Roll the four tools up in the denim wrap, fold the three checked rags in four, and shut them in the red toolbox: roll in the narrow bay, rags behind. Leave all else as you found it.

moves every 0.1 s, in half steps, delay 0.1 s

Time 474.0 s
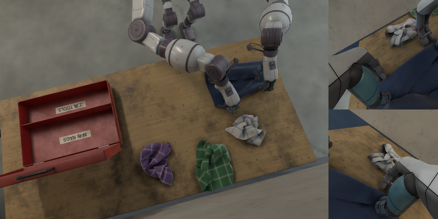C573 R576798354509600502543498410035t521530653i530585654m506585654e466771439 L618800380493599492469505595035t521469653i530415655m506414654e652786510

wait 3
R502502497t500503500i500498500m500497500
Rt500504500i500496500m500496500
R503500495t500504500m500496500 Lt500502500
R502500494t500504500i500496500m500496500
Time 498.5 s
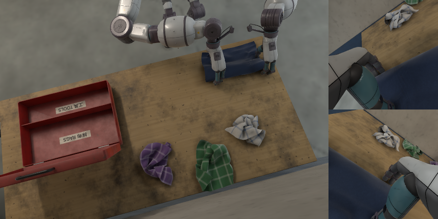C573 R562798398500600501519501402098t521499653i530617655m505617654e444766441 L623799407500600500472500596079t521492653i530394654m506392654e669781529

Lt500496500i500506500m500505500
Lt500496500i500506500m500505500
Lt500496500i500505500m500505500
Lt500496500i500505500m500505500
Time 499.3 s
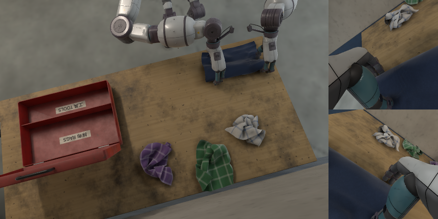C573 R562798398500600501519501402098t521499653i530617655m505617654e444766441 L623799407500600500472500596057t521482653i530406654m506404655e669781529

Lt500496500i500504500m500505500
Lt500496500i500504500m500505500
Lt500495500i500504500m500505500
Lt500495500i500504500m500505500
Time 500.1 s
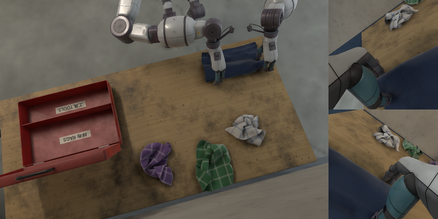C573 R562798398500600501519501402098t521499653i530617655m505617654e444766441 L623799407500600500472500596036t521473653i530416654m506416655e669781529

Lt500495500i500504500m500505500
Lt500495500i500504500m500506500
Lt500495500i500504500m500506500
Lt500495500i500504500m500506500
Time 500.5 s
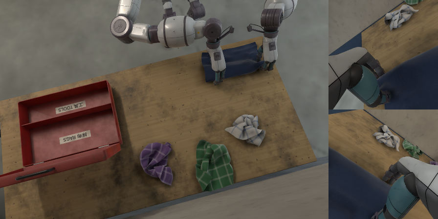C573 R562798398500600501519501402098t521499653i530617655m505617654e444766441 L623799407500600500472500596026t522467653i530420654m506423655e669781529

Lt500494500i500504500m500506500
Lt500494500i500504500m500506500
Lt500494499i500505500m500506499
Lt500494499i500505500m500506499
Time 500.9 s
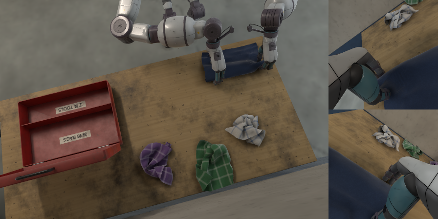C573 R562798398500600501519501402098t521499653i530617655m505617654e444766441 L623799407500600500472500596014t522462654i530425655m506430655e669781529

Lt500494500i500505500m500506500
Li500506500m500505500
Lt499494500i500506500m500506500
L500502500i500507499m500505499
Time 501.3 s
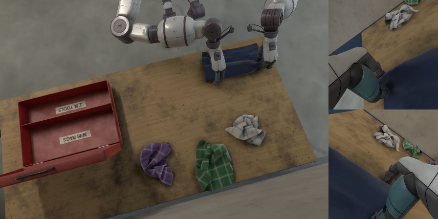C573 R562798398500600501519501402098t521499653i530617655m505617654e444766441 L623799407500600500472500596006t522458654i530429655m506435656e669781529

Lt500497499i500508499m500503499
Lt500494499i500506499m500504498
Lt501482495i500510496m501507496
Lt502470489i499517492m501511494
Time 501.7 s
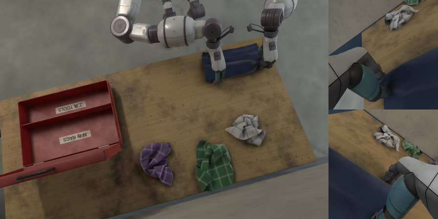C573 R562798398500600501519500402098t521499653i530617655m505617654e443766441 L623799407500600500472500596003t522459655i530434656m505436656e669781528

Lt504462484i499522489m502514492
Lm502513493
hold
Li502522490
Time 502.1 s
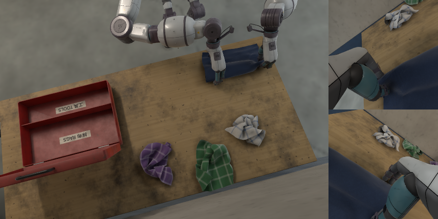C573 R562798398500600501519500402098t521499653i530617655m505617654e444766441 L623799407500600500472500596000t522456654i526434655m507437655e669781528

hold
Lt503464485
hold
hold
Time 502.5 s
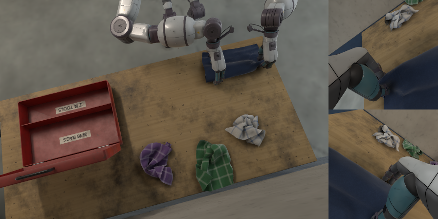C573 R562798398500600501519500402098t521499653i530617655m505617654e444766441 L623799407500600500472500596000t523456654i531435655m508437655e669781528

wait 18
L500504500498500499500
hold
hold
hold
hold
hold
hold
hold
hold
hold
R501500498t500504500i500497500m500496500
Rt500506500i500495500m500495500
R502500497t500506500i500495500m500495500
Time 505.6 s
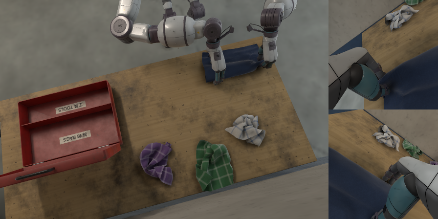C573 R562798398500600501519500402097t521499653i530616655m505617654e444766441 L623799407500600499472501596000t523456654i531435655m508437655e669781529

Rt500506500i500495500m500495500
Rt500505500i500495500m500495500
R499500497t500505500i500495500m500495500
R501500496t500505500i500495500m500495500
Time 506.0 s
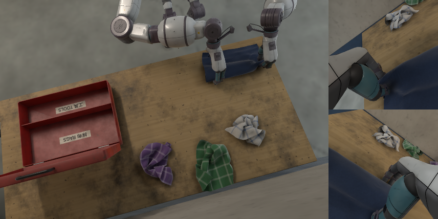C573 R562798397500600501519501402083t521507653i530610655m505610654e444766441 L623799407500600499472501596000t523456654i531435655m508437655e669781529

Rt500505500i500495500m500495500
R502502497t500505500i500495500m500495500
Rt500505500i500495500m500495500
R499502497t500505500i500495500m500495500
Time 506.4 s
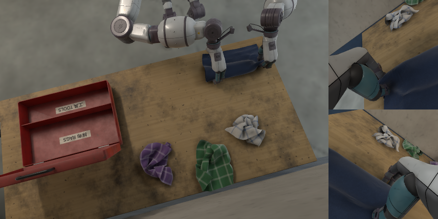C573 R563798397500600501519501402071t521512653i530604655m505604654e444766441 L623799407500600499472501596000t523456654i531435655m508437655e669781529

R499500497t500504500i500495500m500495500
Rt500504500i500495500m500495500
R502500497t500504500i500495500m500495500
Rt500504500i500495500m500495500
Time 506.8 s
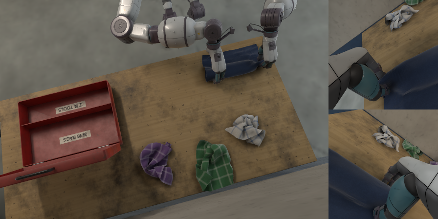C573 R563798396500600501519501402061t521517653i530598655m506598654e444766441 L623799407500600499472501596000t523456654i531435655m508437655e669781529

R501500496t500504500i500495500m500495500
Rt500504500i500495500m500495500
R499500497t500504500i500495500m500495500
Rt500504500i500495500m500495500
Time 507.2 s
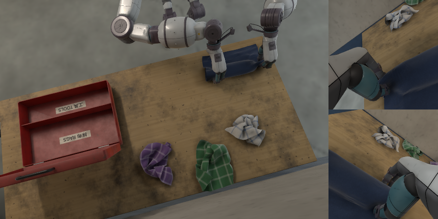C573 R563798396500600501519501402052t521520653i530593655m506593655e444766441 L623799407500600499472501596000t523456654i531435655m508437655e669781529

Rt500504500i500494500m500495500
Rt500505500i500494500m500494500
Rt500505500i500494500m500494500
Rt500505500i500493500m500494500
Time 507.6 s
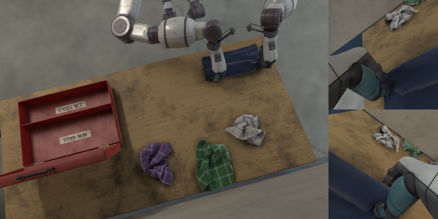C573 R563798395500600501519500402044t522523653i530588655m505588655e444766441 L623799407500600499472501596000t523456654i531435655m508437655e669781529

Rt499501499i500493499m500493499
Rt499501500i500492499m500493499
Ri500497499m500493499
Rm500493499
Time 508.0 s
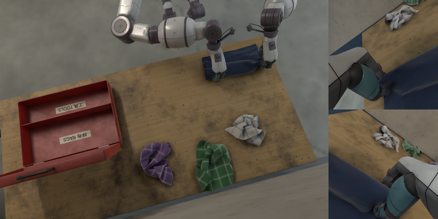C573 R563798395500600501519500402042t522521653i530584655m505583655e444766441 L623799407500600499472501596000t523456654i531435655m508437655e669781529

Ri500497499m501498499
Rt501517497i500489497m501494497
Rt502529494i500482495m501490496
Rt503537491i500477493m500487495
hold
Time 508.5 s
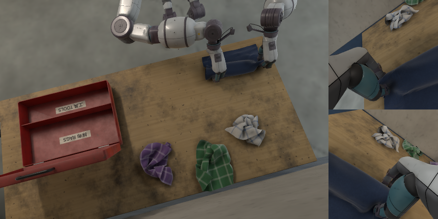C573 R563798395500600501519500402040t522522654i530582655m506582655e444766441 L623799407500600499472501596000t523456654i531435655m508437655e669781529

hold
Rm501486495
Rt502537490i499477492
Ri499477492m501486495
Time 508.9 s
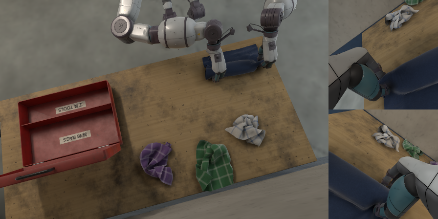C573 R563798396500600501519501402039t522522654i531582655m505581655e444766441 L623799407500600499472501596000t523456654i531435655m508437655e669781529

hold
L500502500
R500498500t502537490i498476492 L500500500
R500494500t502538490 L500496500
R500490500i499476492 L500490500
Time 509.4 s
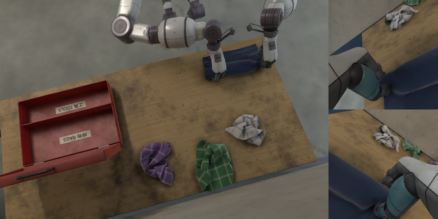C573 R563798396500600501519501402039t522522654i530582655m506581655e444766441 L623799407500600499472501596000t523456654i531435655m508437655e669781529

R500488500m501485494 L500486500
R500486500 L500482500
R500486500 L502482501
R500486500 L502480501
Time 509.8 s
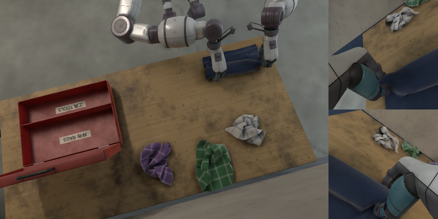C573 R563796395500600501519501402039t522522654i530581655m506581655e445765441 L623796407500600499472501596000t524455654i531435655m508437655e669780528

R500486500i499476492 L500482500e505486496
R500484500e499488497 L500480500
R500484500e499486497 L500480500
R500484500 L502480501
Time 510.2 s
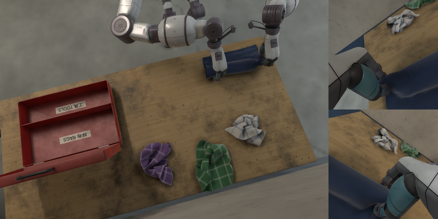C573 R563794395500600500519500402039t522522654i530581655m506581655e445764440 L623793407500600499472501596000t523455654i531435655m508437655e670778527

R499486502 L500480500
R500486500 L500480500
R500486500 L500482500
R500486500i499476492 L502486501
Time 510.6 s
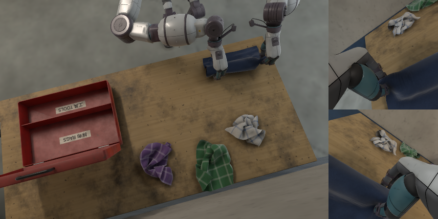C573 R563791395500600500519500402038t521522654i530581655m506581655e445762440 L623789407500600499472501596000t523455654i531435655m508437655e670776526

L502488501
R499492502 L500490500
hold
R498496499
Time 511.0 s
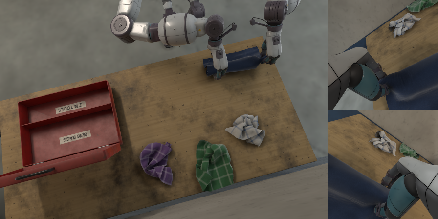C573 R563790395500600500519500402037t521523653i530581655m506581655e445762440 L623787407500600499472501596000t523455654i531435655m508437655e670775525

hold
hold
hold
R499492502 L500492500
R498486499 L500486500
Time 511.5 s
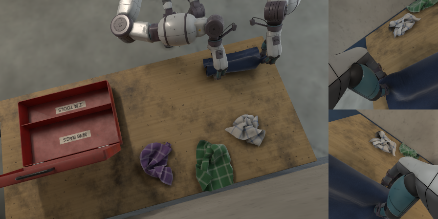C573 R563790395500600500519500402037t520523653i530581655m506581655e445762440 L623787407500600499472501596000t523455654i531435655m508437655e670775525

R499474497 L500476500
R498466496 L498466499500498500500
R498456496500498500500 L498456499
R495452494e500472493 L497450498
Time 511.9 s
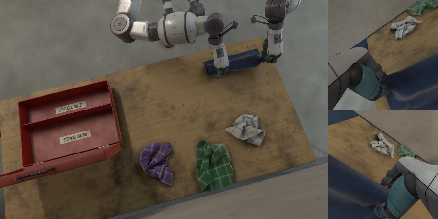C573 R563785395500600500519500402037t520523653i530581655m506581655e446760439 L623782407500600499471501596000t523455654i531435655m508437655e669774524

R494448491e500468493 L495448497500498500500
R494446491500498500500 L493448495
R494450488 L493450493500498500500
R490452486500498500500 L490452490500498500500
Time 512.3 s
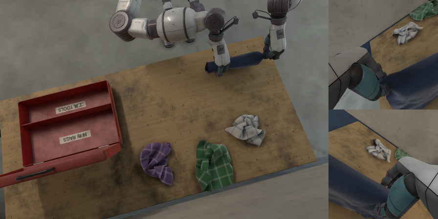C573 R562775393501600500521500402037t520523653i530581655m506581655e446755438 L622772406500600499470501595000t523455654i531435655m508437655e668769520

R488454482 L488452489500496500500
R486452481500498500500 L486452488
R486450481500496500500 L486454488500498500500
R485452483e494470498 L486452488500498500500e489470470
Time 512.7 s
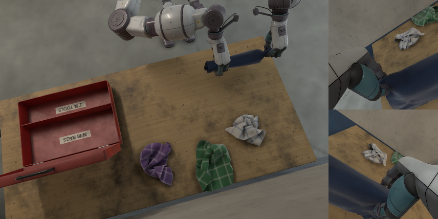C573 R560765389500600500522500402037t520523653i530581655m506581655e446750437 L619763403500600499468501595000t523455654i531435655m508437655e666765514

R485454483500498500500 L486452488500496500500e489468473
R486452481500498500500 L486452488
R488458482 L486458488500498500500
R490462486500498500500 L490464490500498500500
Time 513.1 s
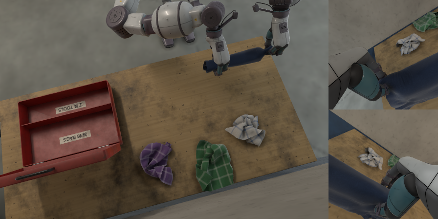C573 R557756385500600500524500403037t520523653i530581655m506581655e445745436 L616753401500600499467501594000t523455654i531435655m508437655e663759508

R492474490 L493474493
R495482494500498500500 L495482497
hold
hold
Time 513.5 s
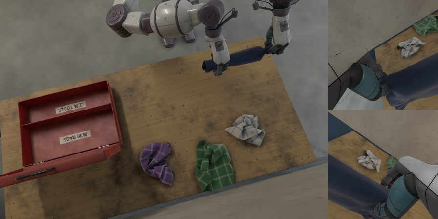C573 R556752383500600500525500403037t520523653i530581655m506581655e445742436 L615749399500600499466501594000t523455654i531435655m508437655e661756504

hold
hold
hold
R499496502
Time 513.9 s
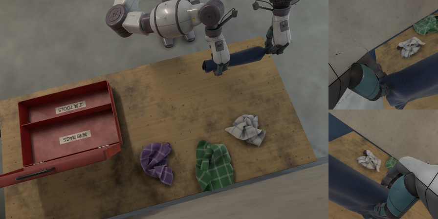C573 R556752383500600500525500403037t520523653i530581655m506581655e445742436 L615749399500600499466501594000t523455654i531435655m508437655e661756504

hold
hold
hold
B500498500
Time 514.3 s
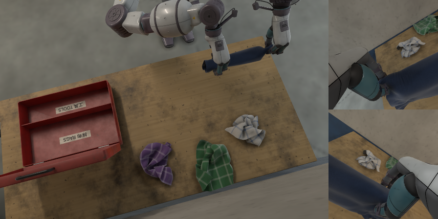C573 R556752383500600500525500403037t520523653i530581655m506581655e445742436 L615749399500600499466501594000t523455654i531435655m508437655e661756504

B500495500
B500494500
hold
hold
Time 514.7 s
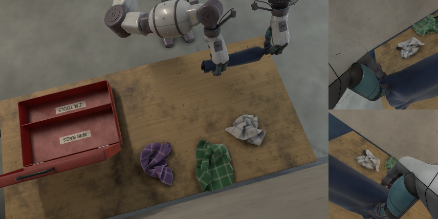C573 R553752383501600500525500403037t520523653i530581655m506581655e443742436 L613749398500600499466501594000t523455654i531435655m508437655e659756504

B500499500
hold
B500498500
B500497500
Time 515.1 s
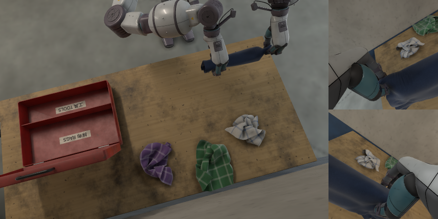C573 R554752383500600500525500403037t520523653i530581655m506581655e443742436 L613749399500600499466501594000t523455654i531435655m508437655e659756504

B500495500
B500495500
B500495500
B500495500
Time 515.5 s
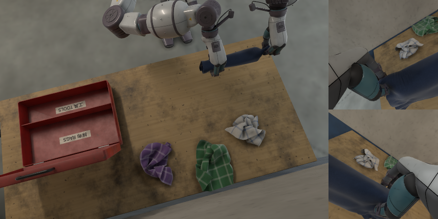C573 R552752382500600500525500403037t520523653i530581655m506581655e441742435 L611749398500600499466501594000t523455654i531435655m508437655e657756503

B500494500
B500493500
B500492500
B500492500
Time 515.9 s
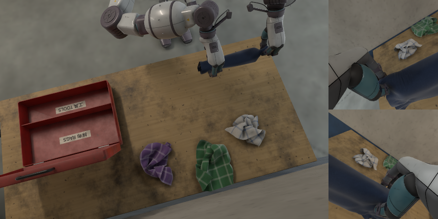C573 R549752381500600500525500403037t520523653i530581655m506581655e439742434 L609749397500600499466501594000t523455654i531435655m508437655e655756502

B500492500
B500491500
B500491500
B500490500
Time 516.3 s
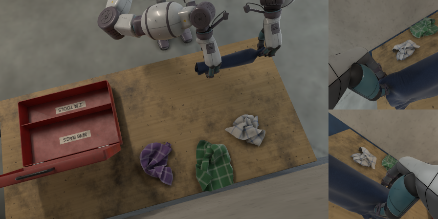C573 R546752380500600500525500403037t520523653i530581655m506581655e436742433 L605749396500600499466501594000t523455654i531435655m508437655e652756501

B500490500
B500489500
B500489500
B500489500
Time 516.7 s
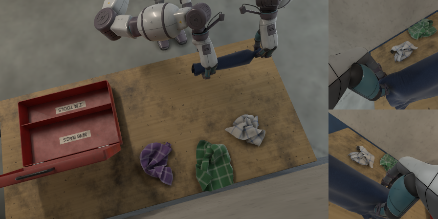C573 R542752379500600500525500403037t520523653i530581655m506581655e432742432 L601749395500600499466501594000t523455654i531435655m508437655e648756500

B500489500
B500489500
B500489501
B500489501
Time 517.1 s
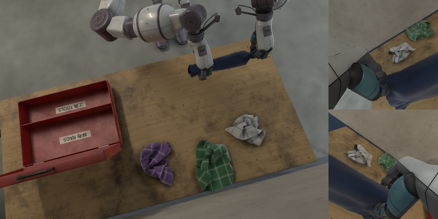C573 R538752378500600500525500403037t520523653i530581655m506581655e427742431 L597749394500600499466501594000t523455654i531435655m508437655e644756499

B500488500
B500488500
B500488500
B500488500
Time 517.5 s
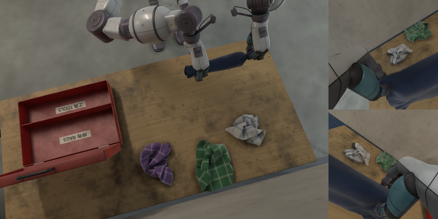C573 R533752376500600500525500403037t520523653i530581655m506581655e423742429 L593749392500600499466501594000t523455654i531435655m508437655e639756498

B500488500
B500489500
B500489500
B500489500
